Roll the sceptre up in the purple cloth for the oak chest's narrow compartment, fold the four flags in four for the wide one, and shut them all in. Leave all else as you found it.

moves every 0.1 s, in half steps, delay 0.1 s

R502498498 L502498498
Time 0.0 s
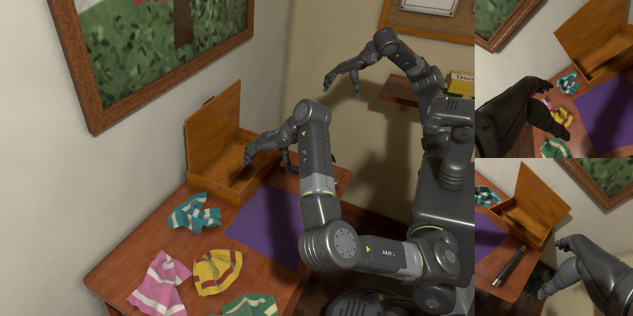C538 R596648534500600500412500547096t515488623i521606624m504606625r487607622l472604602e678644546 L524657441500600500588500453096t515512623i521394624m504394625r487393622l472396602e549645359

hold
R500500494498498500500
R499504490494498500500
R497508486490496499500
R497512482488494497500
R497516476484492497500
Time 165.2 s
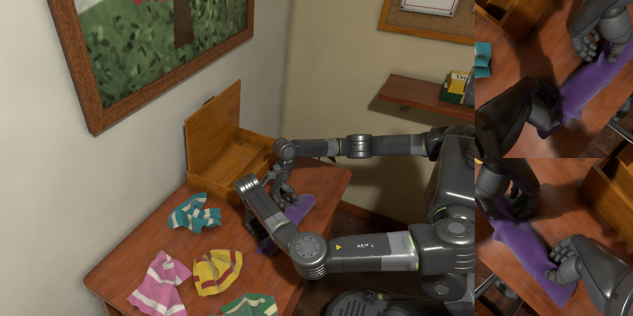C538 R553737477560569460429569513036t515522625i521574626m504571626r487574622l471574611e618695513 L531737446560569459539431439040t515481624i521424626m504427625r487425622l472425611e548684382

R502496500m500509500r500508499l501508498 L502494500502500502500t500505500m500490500r500492500l501493499
Rm500507500 Li500499500m500491500r500493500l501495499
R500498502500500502500 L500498502500500502500m500492500r500494500
Rm499506500r500503500 Lr500494500
R502500500r500503501
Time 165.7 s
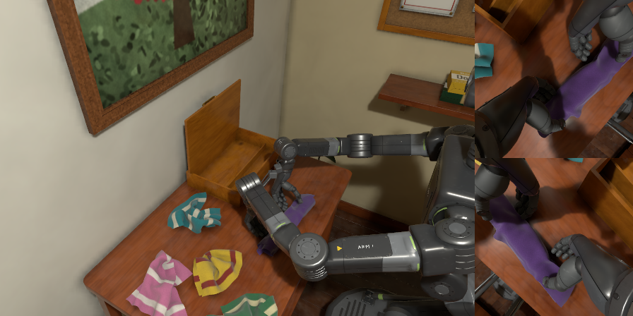C538 R552736477558571460427567514056t514511624i521582625m504582625r487583621l472585609e618694514 L532736446558571460540432438056t515489624i521418625m504418625r488418621l473415610e548683381

hold
Lm500495501
L500500500
R504498500504500504500m500502500 L500496500504500504500
R504494500507500510500m500502501 L502494500507500510500
R504488500513500519500m500501501 L504488498513500519500
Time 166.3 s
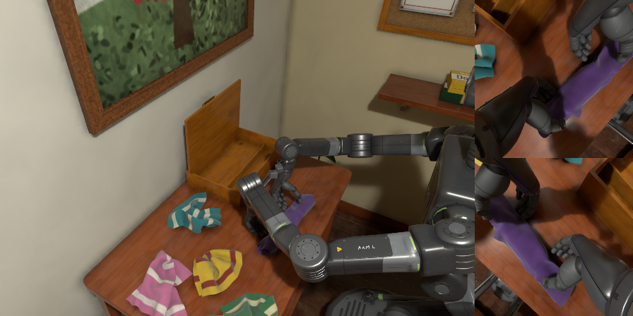C538 R553736477556573462426565515057t514511624i521582625m504585625r487584622l472585609e618695514 L531736446557573461541434437057t515489624i521418625m504416625r488415621l473415610e548683380

R506484496516500525500m500498500r500499500 L506482498518500525500m500498500e495492446
R508482496518500527500m500497500e522500527 L506480496520500527500m500503500r500503500
R508484496518500527500r500498500e520498525 L506482494518500529500m500504499
R506488496518500527500 L508488496518500529500
R508496495518500527500 L508494496520500527500m500502500r500502500
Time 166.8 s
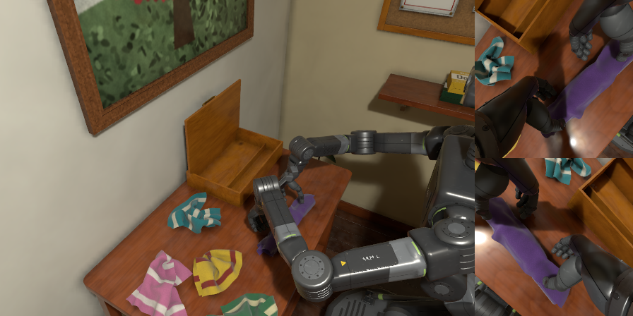C538 R553733477538589475413544524056t514511624i521582625m504583626r487584622l472585609e624695521 L531733446537589474555456429057t515489624i521418625m504416625r488416622l473415610e547682366

R510498495518500529500 L510498495520500527500
R510498495518500529500 L510498495518500527500
R512498495518500527500 L512498495518500527500
R510498495518500527500 L510498495518500529500
R510498495520500529500 L510498495520500529500
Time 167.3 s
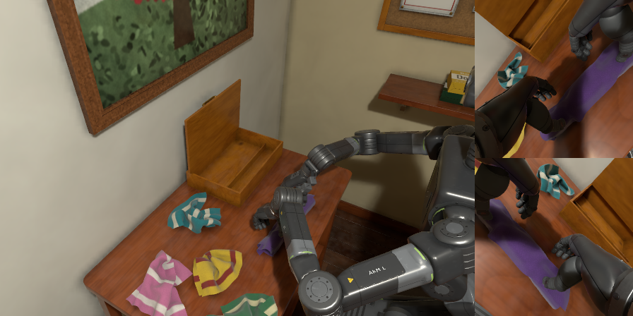C538 R554733476513599491406515529056t514511624i521582625m504583626r487583622l472585609e629698525 L533733445513599490562484423056t515489624i521418625m504417625r488417622l473415609e550684354

R510500495520500529500 L510500495520500529500
R510506495518500527500 L510506495518500527500
R510516497518500527500t501500500 L508512496518500527500
R510528499520500527500e520520501 L506516496518500527500
R512540501520500525500t503500501 L506520496518500527500
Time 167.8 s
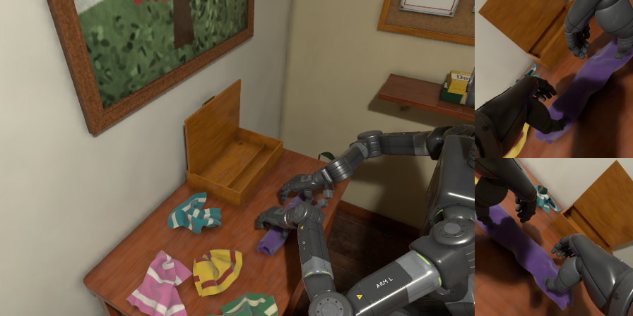C538 R555734476488599508405486529057t514511624i521584625m504583626r487583622l472585609e633701526 L534734444487599508562515423057t515489624i521418625m504417625r488417622l473415609e555689343

R506516496516500525500t501500500 L506514498517500523500
R506512496513500519500i501497500 L506510496513500519500
R506506498507500510500
Ri501496500 L504500498
hold
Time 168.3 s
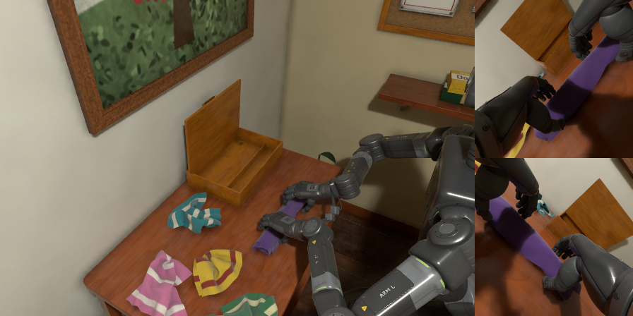C538 R555737475471594519409467526057t515511624i521584625m504583626r487583622l472585609e637706525 L534737444472594519558532426057t515489624i521417625m504417625r488417622l473415609e560695338

Ri500496500
hold
Ri500496500
Li499501501
R498502502498496496500 L500502502498498498500
R492506507495494492500i499497500 L498506504494494494500
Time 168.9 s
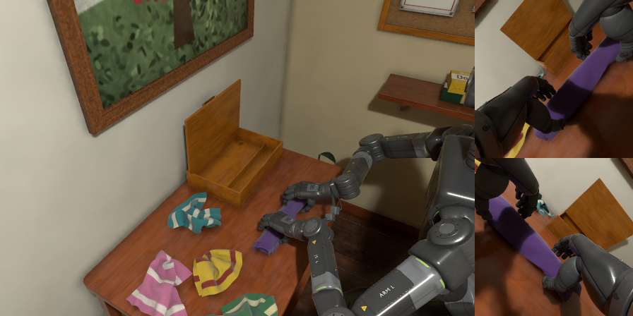C538 R555737475472594519409467526057t515511624i521582625m504583626r487583622l472585609e637706525 L534737444472594518559532426057t515489624i521417625m504417625r488417622l473415609e560695338

R492506507495494492500 L500506504494494494500i500502500
hold
hold
Ri500499501 L502496500500500500500
R502498502
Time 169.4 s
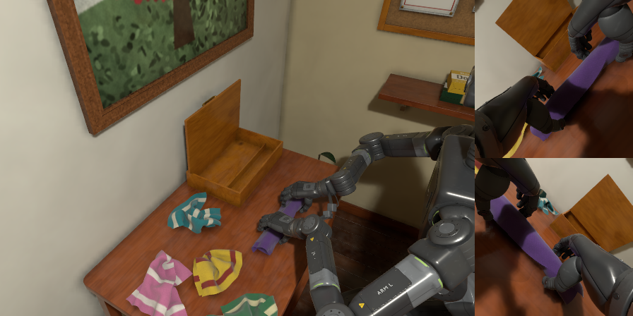C538 R554739476476596515407473524056t515511624i520581625m504583626r487583622l472585609e637704526 L534739445475596515562528427056t515489624i520418626m504417625r488417622l473415609e560696340

Rt500501500i500498500m500499499l500498500 L502498500t500499500i501501499m500501500
Rt500505500i501495499m500495499r500495499l500493500 L502498500t500495500i501505499m500505500r500505500l500504500
Ri501494500m500495500 Li500505500
Rt500505501i500495500m500495501r500495500l500493500 Lt500495500i500505500m500505500r500505500
Rt500504500i500495500m500496500r500495500l500493500 Lt500496500i500505500m500505500r500505500l500503500
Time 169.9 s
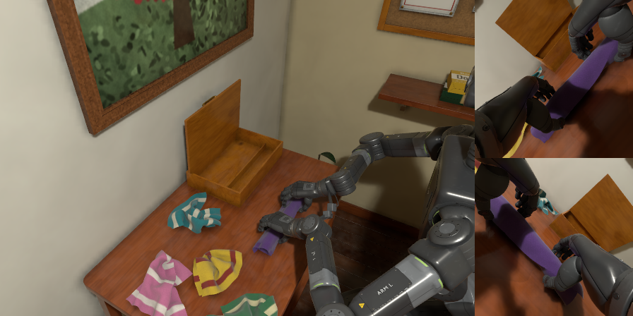C538 R554739477476596515407472524049t515514624i521577625m504579625r487579621l472580609e637704526 L534739445475596515562528427050t515486624i521421625m504421626r488421622l473418610e560695340

Rt499504500i500494500m500495500r500495500l501494500 Lt500496500i500505500m500505500r500505500l500503500
Rt499504500i500493500m500494500r500495500l501494500 Lt500496500i500505500m500505500r500505500l500504500
Rt500505500r500495500l500494500 Lt500496500i500505500m500505500r500505500l500503500
Ri500498499m500495500r500495500 Lt500496500i500506500m500505500r500505500l500504500
Rt500501500m500494500r500495500l500495500 Lt500495500i500501500m500505500r500505500l500504500
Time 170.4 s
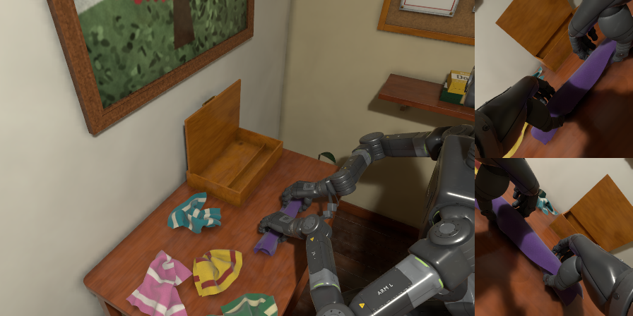C538 R554738476476596515407472524042t515516625i521575626m504572626r487572622l473570609e637704526 L534738445475596515562528427042t515483624i521424626m504428626r488428622l473423610e559695340

Rm500494500r500495500l500495500 Lt500499500m500506500r500505500
Rm500494500r500495500l500495500 Lm500506499r500505500l500504500
Ri500499500m500493499r500495500l500496500 Lt500497500i500503500m500502499r500502500l500506500
Rt500508499i500497500m501496499r500499500l500503500 Lt500486498i499508499m500504498
Rt500519497i499492499m501494498l500503500 Lt501476495i499512497m500507497
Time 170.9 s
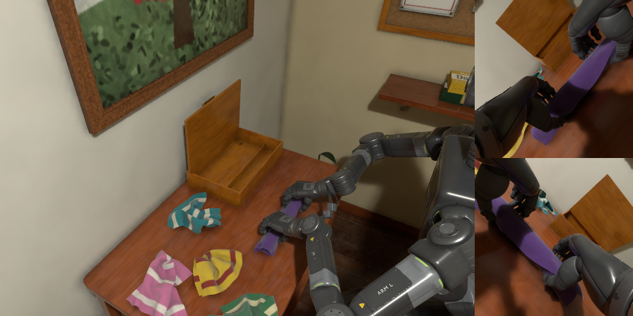C538 R554738477476596515407472524041t516515625i521574625m503568627r487565621l472563609e637704526 L534738445475596515562528427041t515484625i521425626m504430626r488435622l472429610e559695340

Rt501528493i499487497m501491496r500501500 Lt502470492i499515496m500509497
Rt501531492i499485496m500490496r500499500 Lr500501500l500501500
R502500500
Rt501529493i500485497 Li500516497
Rl500499500 Lm501510497
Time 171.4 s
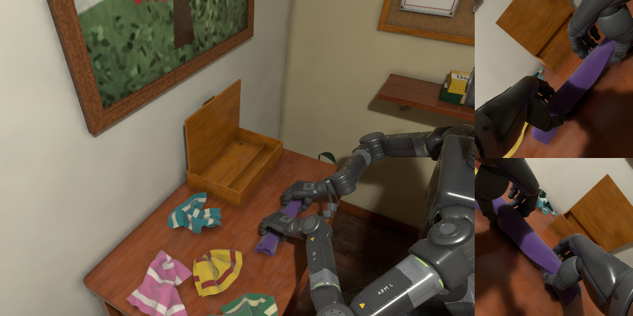C538 R554738476475596515407472524038t517518624i520573625m503569626r487565622l472566609e637704526 L534738445475596515562528427038t518481624i520426625m503430626r488435622l472433610e559695340

Rt500528493m501488496 Ll500501500
Rt499526493r500498500
R502500500t499521495i500488498m501489497 L500500502t499473493r500501500
R500492502t498517496i500489498m501490497 L500492502498500498500
R500480504498500498500t497516497i500490499 L500478502498500498500l500501500e490482503
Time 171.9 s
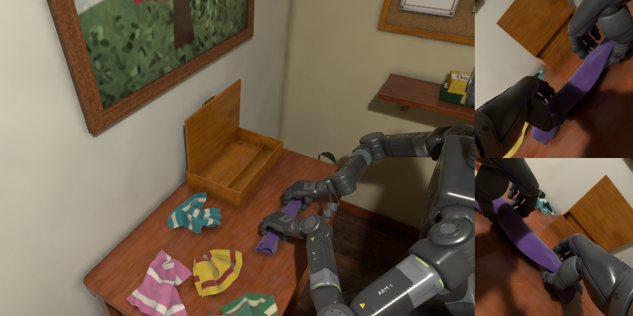C538 R554738476476596515407472524037t519520624i521574625m503569626r487563622l472565609e637704526 L534738445475596515562528427038t519481624i521426626m504429626r488435622l472434610e559695340

R500462504496500496500t496510498i500494499m501493498l500499500 L500460504498500496500i500517496
R500452502496498496500t496509499 L500452502498500496500
R500450504498498496500e485470509 L500448502496502496500r500504499
R500450504498500496500e483470509 L500450504496502496500
R500450506496500496500 L500450504496500496500
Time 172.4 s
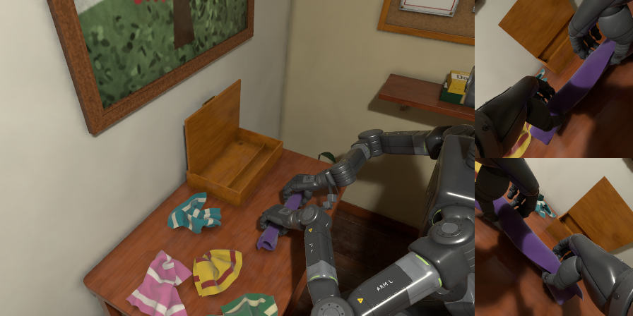C538 R553730477479597513406476524037t519518625i521572625m504567626r487562622l472564609e635700528 L534729445478597513563524426038t519481624i521426626m504429626r488435622l472434610e556690342

R502454504496498494500 L500454504498500494500
R502462504 L500460504498500496500
R502474502 L500472502498500498500
R502486500500500498500
hold
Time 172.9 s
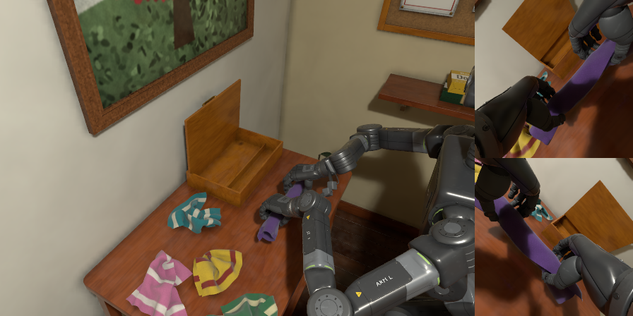C538 R553720478482598511405480525037t519518625i521572625m504567626r487562622l472564609e632695529 L533720446482598510564520426038t519481624i521426626m504429626r487436622l472434610e553685344

hold
L502496500
hold
R502496502
R497494510 L498494508
R489490519498500500500 L489490519500500498500
R480486535498500498500 L480484533498500498500
